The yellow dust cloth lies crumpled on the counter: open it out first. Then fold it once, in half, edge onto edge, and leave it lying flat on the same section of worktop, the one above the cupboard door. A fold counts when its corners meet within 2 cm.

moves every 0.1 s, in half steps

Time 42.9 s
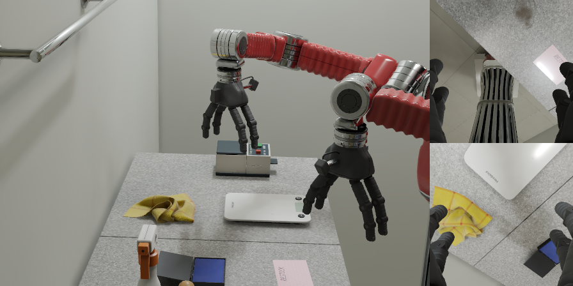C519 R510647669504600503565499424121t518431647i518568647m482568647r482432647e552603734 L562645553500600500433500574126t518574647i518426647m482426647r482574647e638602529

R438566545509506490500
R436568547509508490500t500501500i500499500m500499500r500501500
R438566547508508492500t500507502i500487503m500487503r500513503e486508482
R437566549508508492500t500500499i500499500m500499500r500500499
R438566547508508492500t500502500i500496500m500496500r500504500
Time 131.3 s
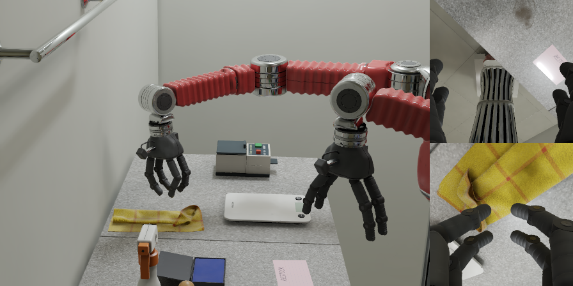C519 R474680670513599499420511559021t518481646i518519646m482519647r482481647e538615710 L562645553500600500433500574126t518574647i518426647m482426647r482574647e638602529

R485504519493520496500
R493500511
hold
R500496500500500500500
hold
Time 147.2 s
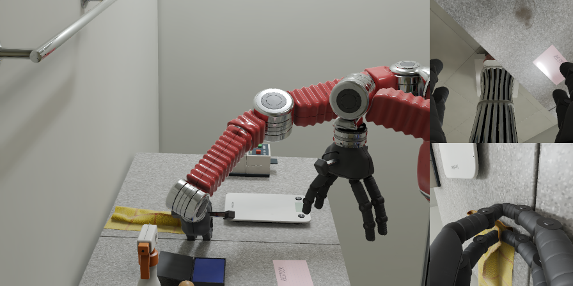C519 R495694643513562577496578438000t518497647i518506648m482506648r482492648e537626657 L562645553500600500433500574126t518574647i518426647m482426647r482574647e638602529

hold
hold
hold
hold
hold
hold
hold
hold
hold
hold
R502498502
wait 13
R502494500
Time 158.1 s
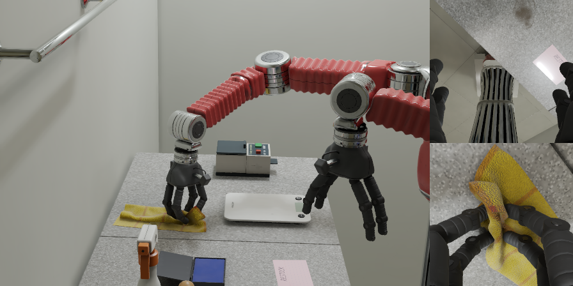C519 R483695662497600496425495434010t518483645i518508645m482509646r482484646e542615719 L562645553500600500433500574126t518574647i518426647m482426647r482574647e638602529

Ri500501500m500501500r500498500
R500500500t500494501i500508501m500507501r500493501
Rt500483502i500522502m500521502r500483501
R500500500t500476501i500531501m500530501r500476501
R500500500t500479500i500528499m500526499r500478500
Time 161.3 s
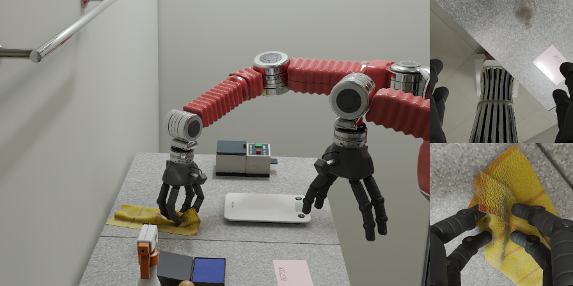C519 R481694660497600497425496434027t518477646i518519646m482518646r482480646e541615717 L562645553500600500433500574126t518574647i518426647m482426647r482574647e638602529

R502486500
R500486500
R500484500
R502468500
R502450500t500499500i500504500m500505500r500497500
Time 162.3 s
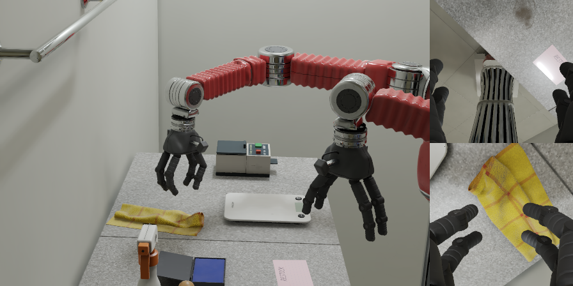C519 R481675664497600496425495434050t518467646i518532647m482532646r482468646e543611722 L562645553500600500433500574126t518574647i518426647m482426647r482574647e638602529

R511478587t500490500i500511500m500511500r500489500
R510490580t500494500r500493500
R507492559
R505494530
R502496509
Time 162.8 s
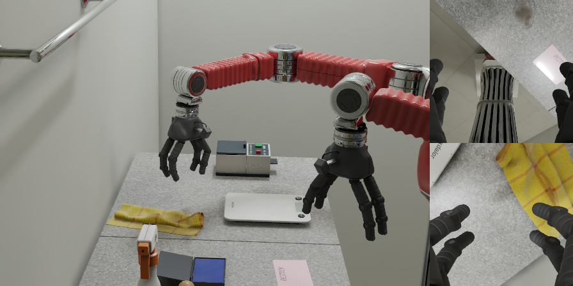C519 R483672681497600496425495434070t518457646i518543647m482543646r482457647e550612733 L562645553500600500433500574126t518574647i518426647m482426647r482574647e638602529

hold
hold
R496500499496508499500t500502500i500498500m500498500r500502500
R491504496491518496500t500505500i500495500m500495500r500505500
R488506491485524494500t500505500
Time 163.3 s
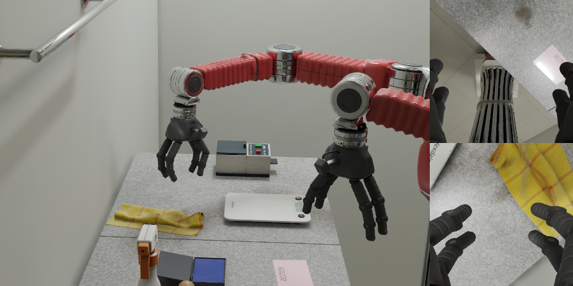C519 R482673680499600492419494441064t518460646i518540647m482540646r482460647e550612732 L562645553500600500433500574126t518574647i518426647m482426647r482574647e638602529

R486508491481526496500t500505500i500495500m500495500r500505500
R486508491479528495500t500505500i500495500m500495500r500505500
R486508491479530495500t500505500i500495500m500495500r500505500
R484508488481528496500t500505500i500495500m500495500r500505500
R484508490479528495500t500505500i500495500m500495500r500505500
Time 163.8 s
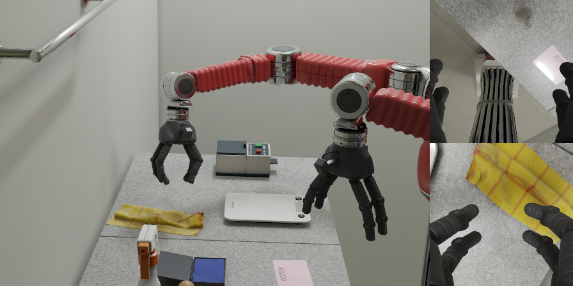C519 R478676676499597474407490465049t518468646i518533647m482533646r482467647e550613732 L562645553500600500433500574126t518574647i518426647m482426647r482574647e638602529

R484508490479528493500t500505500i500495500m500495500r500505500
R486508491479530493500t500505500i500495500m500496500r500505500
R486508489479530495500t500505500i500495500m500496500r500505500
R486510491481528496500t500505500i500495500m500496500r500505500
R486508491481528496500t500505500i500495500m500496500r500505500
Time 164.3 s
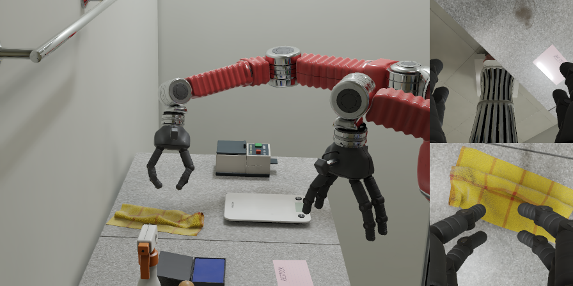C519 R473679673495591458401491492034t518476646i518526647m482527646r482474647e550614732 L562645553500600500433500574126t518574647i518426647m482426647r482574647e638602529

R486510491481528496500t500505500i500495500m500496500r500505500
R486510491479530495500t500505500i500495500m500496500r500505500
R486512489479530493500t500505500i500495500m500496500r500505500
R485516486481528494500t500505500i500495500m500496500r500505500
R486522482482524496500t500505500i500495500m500496500r500505500
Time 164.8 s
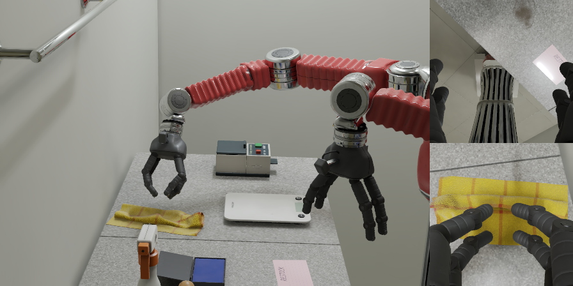C519 R469683669487582444402498519018t518484646i518518647m482521646r482482647e550615733 L562645553500600500433500574126t518574647i518426647m482426647r482574647e638602529

R490528481486518497500t500505500i500495500m500496500r500505500
R492530482492512498500t500505500i500495500m500496500r500505500e491502488
R494532480t500505500i500495500m500496500r500505500
R496526483t500505500i500495500m500496500r500505500
R500520492500500500500t500505500i500495500m500496500r500505500
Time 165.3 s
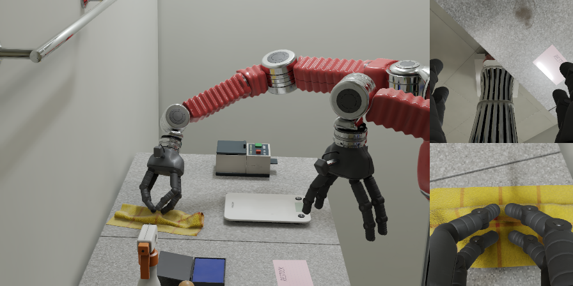C519 R467691664484579441404500527003t518492646i518511647m482515646r482489647e548617729 L562645553500600500433500574126t518574647i518426647m482426647r482574647e638602529

Rt500504500i500495500m500496500r500505500
Rt500503500i500495500m500496500r500505500
Ri500495500m500496500r500505500
Rm500496501
R500500498i500496499m500496501
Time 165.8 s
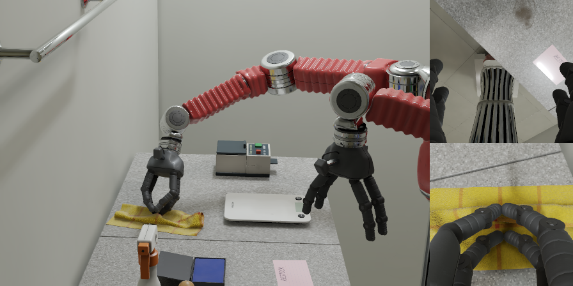C519 R467691664484579441404500527000t518494647i518507648m482510647r482495647e548617729 L562645553500600500433500574126t518574647i518426647m482426647r482574647e638602529

R499502494m500495500
R498502491t500503499i500494498m500497499r500503499
R498500489t500505498i500492497m500495497r500506497
R499498487
R499496485t500516492i500476487m500479489r500522488
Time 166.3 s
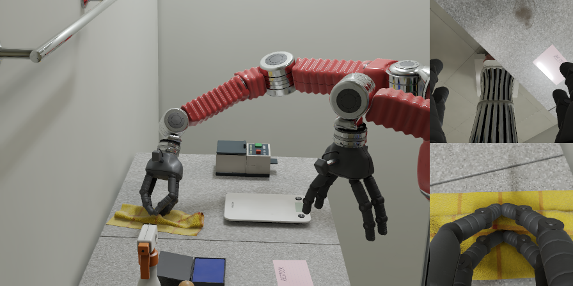C519 R466692661484579441404500527000t518495647i518506648m482508646r482496646e547618727 L562645553500600500433500574126t518574647i518426647m482426647r482574647e638602529

R497494487t500527483i500462473m500464476r500536474
R497494487t500532477i500455463m500458467r500542465
R497492487
R497492487i500456464
R497492487
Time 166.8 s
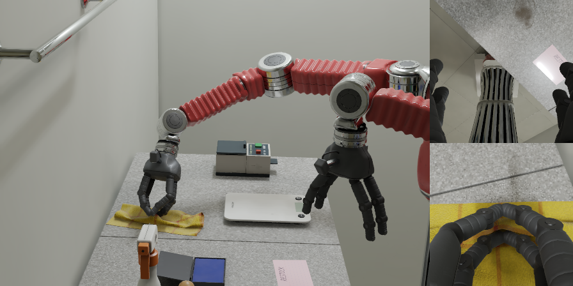C519 R465691658484579441404500527000t518497646i518506647m482507646r482498646e545618725 L562645553500600500433500574126t518574647i518426647m482426647r482574647e638602529

R499494487m500459468
hold
R500496498
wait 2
Rt500529479i500457465m500460469r500540467
Rt500514490i500472481m500475483r500524483
Rt500482501i500510498m500510499r500486500
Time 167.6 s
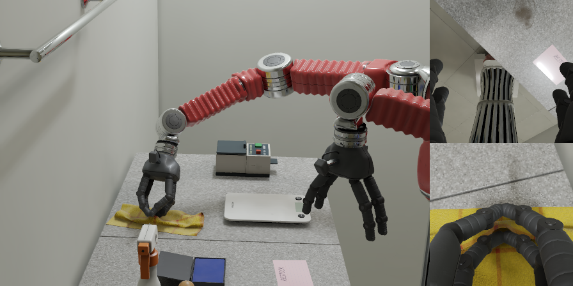C519 R464691656484579441404500527000t518497646i518506647m482507646r482498646e545618724 L562645553500600500433500574126t518574647i518426647m482426647r482574647e638602529

Rt500463501i500539500m500538501r500460501
Rt500460501i500543501m500540502r500457502
Rr500467501
hold
Rr500494499
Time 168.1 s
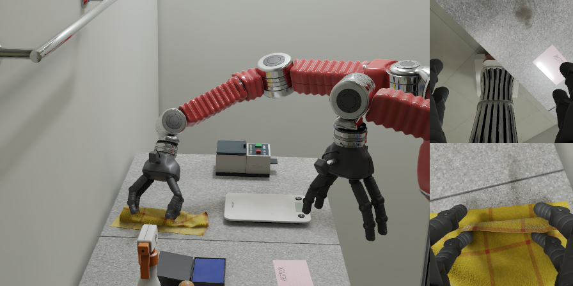C519 R464691656484579441404500527076t518453646i518546646m482546647r482454647e545618724 L562645553500600500433500574126t518574647i518426647m482426647r482574647e638602529

hold
Rt500499500
hold
R502498500
hold
R500498500
R500498500
hold
R502498500
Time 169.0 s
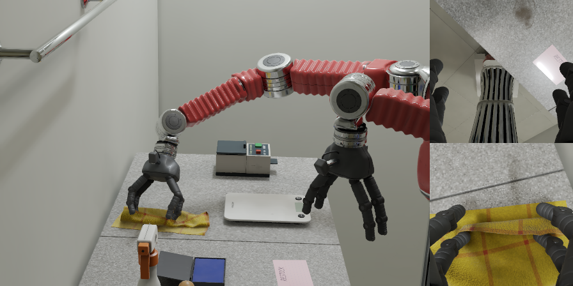C519 R464691656484579441404500527079t518452646i518547646m482547647r482452647e544618724 L562645553500600500433500574126t518574647i518426647m482426647r482574647e638602529

hold
hold
hold
hold
hold
hold
hold
R500498500
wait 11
R498496498
R495494495500498500500
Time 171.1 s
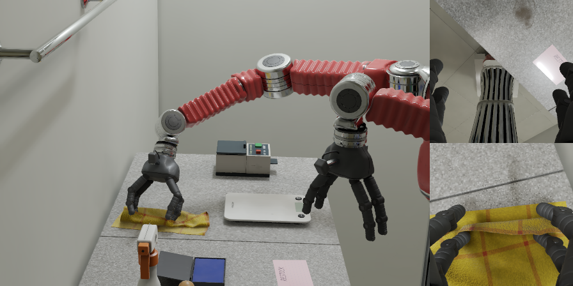C519 R464691655484579441404500527079t518452646i518547646m482547647r482452647e544618723 L562645553500600500433500574126t518574647i518426647m482426647r482574647e638602529

R492492492500496500500
R492492490
R492494490500498500500
R492496488500498500500
R492500488500496500500
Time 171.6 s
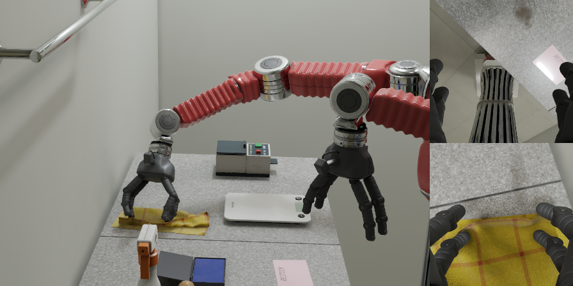C519 R461690652486579441403500524079t518452646i518547646m482547647r482452647e542619719 L562645553500600500433500574126t518574647i518426647m482426647r482574647e638602529

R494502488
R496502489500498502500
R499502487500498502500
R498502489500498500500
R498502491
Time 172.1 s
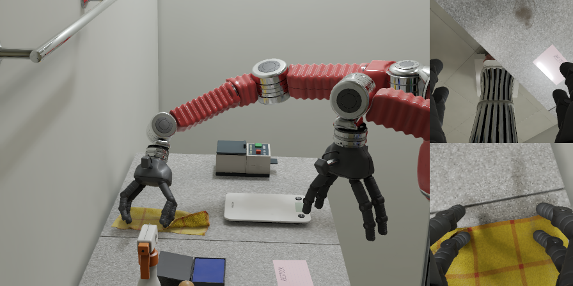C519 R460692649487579441402500522079t518452646i518547646m482547647r482452647e540620715 L562645553500600500433500574126t518574647i518426647m482426647r482574647e638602529

hold
hold
hold
hold
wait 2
R502476500t500499500i500502500m500501500r500499500
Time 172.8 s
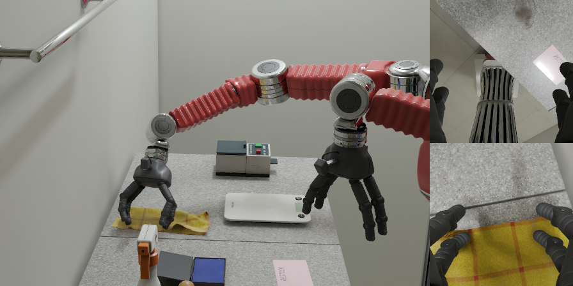C519 R460692649487579441402500522079t518452646i518547646m482547647r482452647e540621714 L562645553500600500433500574126t518574647i518426647m482426647r482574647e638602529

R506458501502500500500t500496500i500505500m500505500r500495500
R511458505506498499500t500492500i500508500m500508500r500492500e505474513
R515474506509496498500t500490500i500510500m500510500r500490500
R515484507509498498500t500489500i500511500m500511500r500489500
R515490507509498498500t500492500i500509500m500509500r500491500
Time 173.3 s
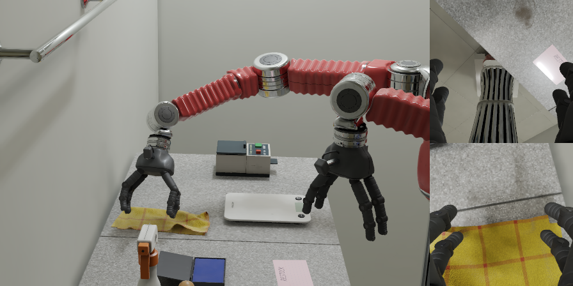C519 R463685650488582445402500520102t518441647i518559646m482558647r482441647e541616717 L562645553500600500433500574126t518574647i518426647m482426647r482574647e638602529

R513490505507498497500
R511490505506498499500
R509494504504498499500
hold
hold
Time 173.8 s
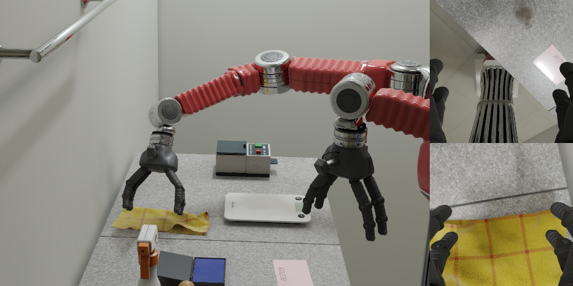C519 R465684651490585448402500519111t518436646i518564646m482564647r482436647e542615718 L562645553500600500433500574126t518574647i518426647m482426647r482574647e638602529

R500496500
R504496499
R522500493502500500500
R540506487504500501500
R549514484504500501500
R546520486504500501500
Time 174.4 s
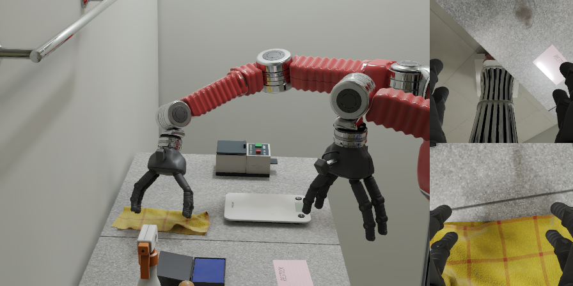C519 R471686648490586450402499519111t518436646i518564646m482564647r482436647e543614722 L562645553500600500433500574126t518574647i518426647m482426647r482574647e638602529

R531524491
R511526496
R502526500
R502524502
R502512502
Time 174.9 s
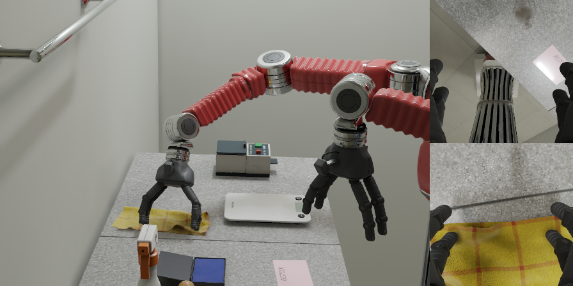C519 R475693647490587451402499519111t518436646i518564646m482564647r482436647e544616723 L562645553500600500433500574126t518574647i518426647m482426647r482574647e638602529

hold
hold
R500500500
hold
Rt500499500i500501500m500501500
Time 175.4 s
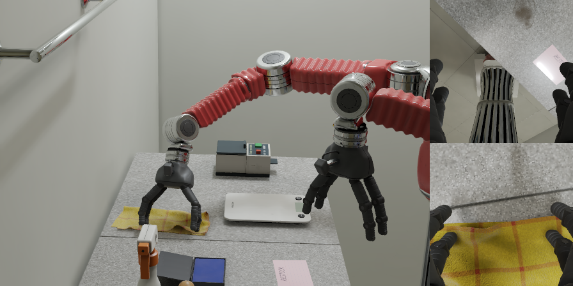C519 R475693647490587451402499519112t518436646i518564646m482564647r482435647e544616722 L562645553500600500433500574126t518574647i518426647m482426647r482574647e638602529

R500500502t500495500i500505500m500505500r500496500
R498498502t500492500i500508500m500508500r500492500
R498498502i500507500m500507500r500490500
R496498501
R496498501t500499500r500496499
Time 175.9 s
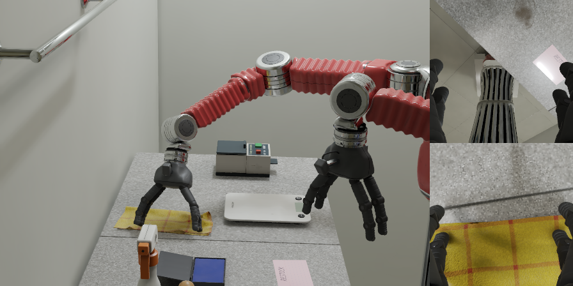C519 R474693647490587451402499519126t518428646i518573646m482572647r482425646e543616722 L562645553500600500433500574126t518574647i518426647m482426647r482574647e638602529

R496498501
R496498501r500501500
R497498503
Rr500503501
R500494502m500500499
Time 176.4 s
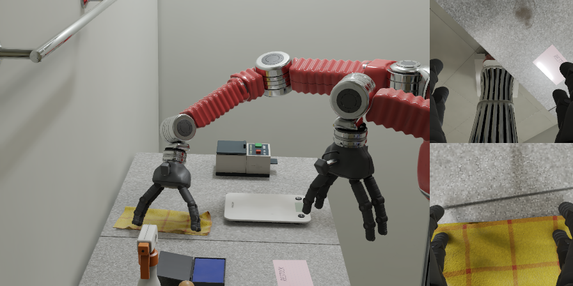C519 R473694647490587451402499519126t518427646i518573646m482572647r482425646e543616721 L562645553500600500433500574126t518574647i518426647m482426647r482574647e638602529

R500474500r500503501
R500450500r500503501
R502442500m500501500
R502448500e504482509
R502470500
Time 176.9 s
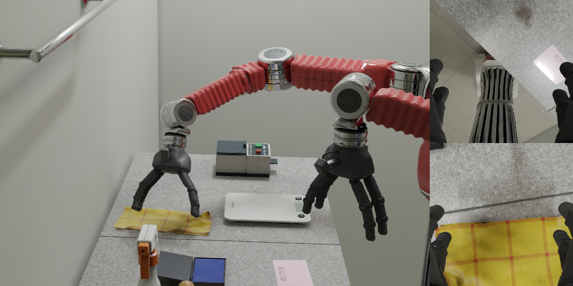C519 R473683647490587451402499519126t518427646i518573646m482573646r482427647e544614723 L562645553500600500433500574126t518574647i518426647m482426647r482574647e638602529

hold
hold
hold
R505496524t500502500i500498500m500498500r500501500
R510498547498500498500t500506500i500494500m500494500r500505500
R513498560t500509500i500491500m500491500r500508500
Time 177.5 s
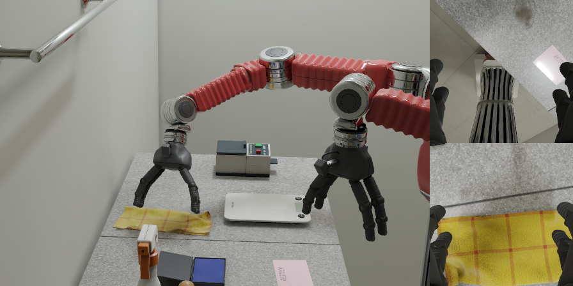C519 R474682652490587451402500519123t518430647i518570647m482570647r482430647e546613726 L562645553500600500433500574126t518574647i518426647m482426647r482574647e638602529

R515500561t500510500i500490500m500490500r500509500
R515500559500500498500t500509500i500490500m500490500r500510499
R514502556501500496500t500507500i500495500m500495500r500510499
R510512545t500505500i500495500m500495500r500503500
R507524532498500498500t500503500i500496500m500496500r500503500
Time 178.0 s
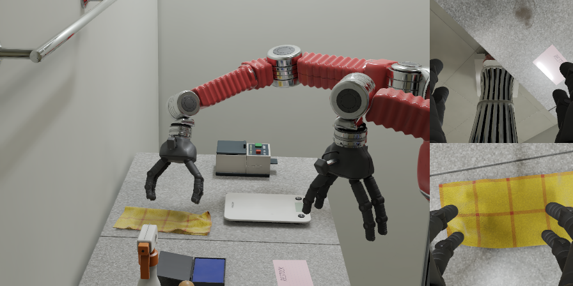C519 R477684666492587451402502519097t518444647i518557647m482558647r482444646e552614735 L562645553500600500433500574126t518574647i518426647m482426647r482574647e638602529

R502530517t500503501i500486501m500486501r500514501
R501532506t500496500i500499500m500499500r500501500
R502530500t500499500i500502500m500501500r500498500
R502526500t500501499
R502514500
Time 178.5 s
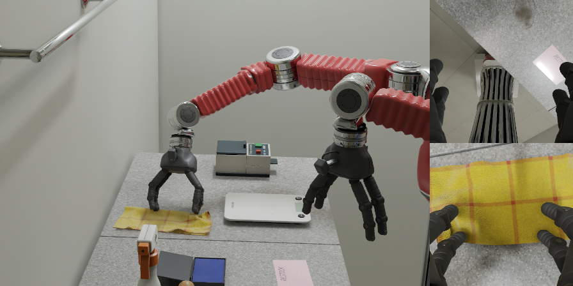C519 R477692668493586450402502519093t518445647i518554647m482553647r482446647e551615734 L562645553500600500433500574126t518574647i518426647m482426647r482574647e638602529

R502504500
Rm500501500
hold
Rt500499501m500502500
R504500501500500500500t500495501i500504500m500506500r500496500
R506500499t500492500i500508500m500511500r500492500
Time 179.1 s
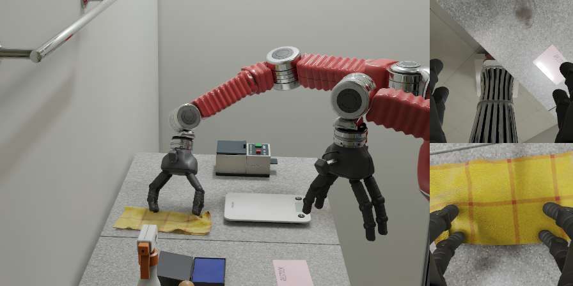C519 R478693668492586450402502519097t518443647i518556647m482555647r482444647e551615734 L562645553500600500433500574126t518574647i518426647m482426647r482574647e638602529

R508500500500500500500t500490500i500510500m500515499r500489500
R508500500t500490500i500511500m500518498r500486499
R508500500t500490500i500511500m500519497r500483498
R506498499t500493499m500516496
R506498499500500500500i500504500
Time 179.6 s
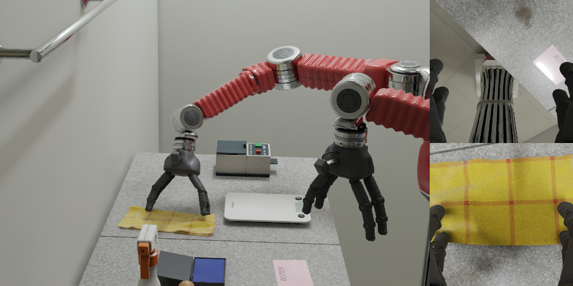C519 R479694668492587451402502519126t518429647i518572647m482580644r482425646e552615735 L562645553500600500433500574126t518574647i518426647m482426647r482574647e638602529

R508496500m500497501r500500501
R508496500t500499500m500492503r500502501
R508496500m500492503r500503501
R506496499m500495502
R506498499
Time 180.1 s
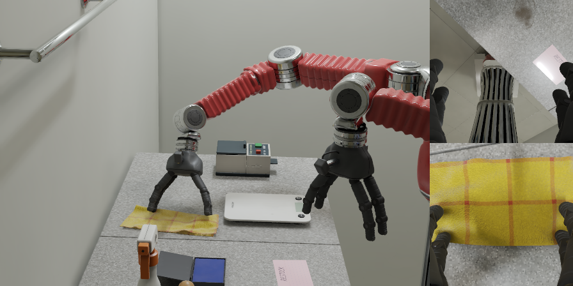C519 R481693668492587451402501519126t518427646i518573647m482575646r482427647e553615736 L562645553500600500433500574126t518574647i518426647m482426647r482574647e638602529

R508498500m500497501
R508498500
hold
R502494500m500498501
R502472500
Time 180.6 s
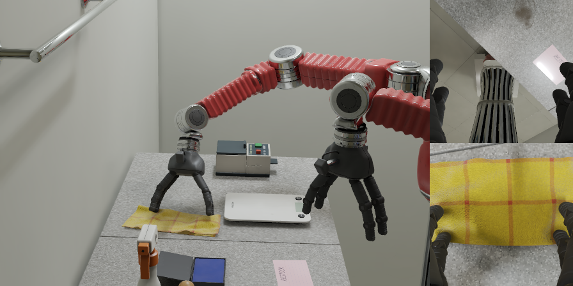C519 R482693667492587451402501519126t518427646i518573647m482573647r482427647e554615737 L562645553500600500433500574126t518574647i518426647m482426647r482574647e638602529

R502446502
R503422513m500501500
R506416526500500498500
R510422547
R513434560
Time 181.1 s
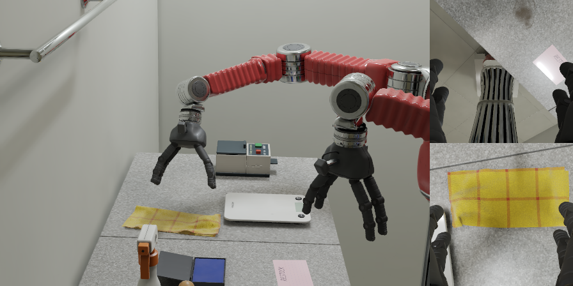C519 R483674674492587451402502519126t518427646i518573647m482573647r482427647e558613742 L562645553500600500433500574126t518574647i518426647m482426647r482574647e638602529

R513452560
R510466545
R505482524
hold
hold
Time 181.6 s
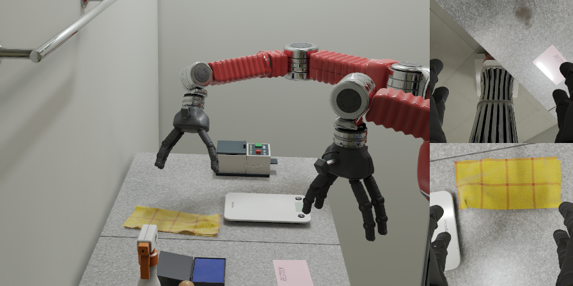C519 R485668682492587451402502519126t518427646i518573647m482573647r482427647e563613747 L562645553500600500433500574126t518574647i518426647m482426647r482574647e638602529

hold
hold
hold
hold
hold
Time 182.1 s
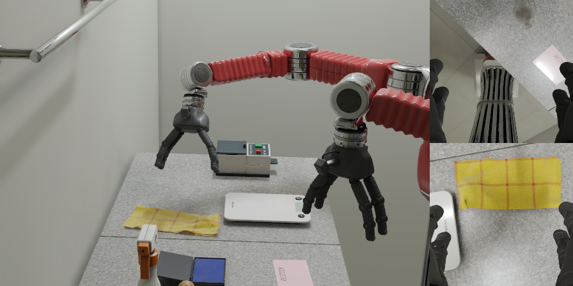C519 R485668682492587451402502519126t518427646i518573647m482573647r482427647e563613747 L562645553500600500433500574126t518574647i518426647m482426647r482574647e638602529

hold
hold
hold
hold
hold
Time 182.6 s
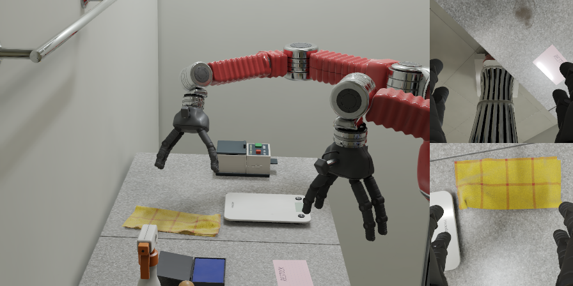C519 R485668682492587451402502519126t518427646i518573647m482573647r482427647e563613747 L562645553500600500433500574126t518574647i518426647m482426647r482574647e638602529

done
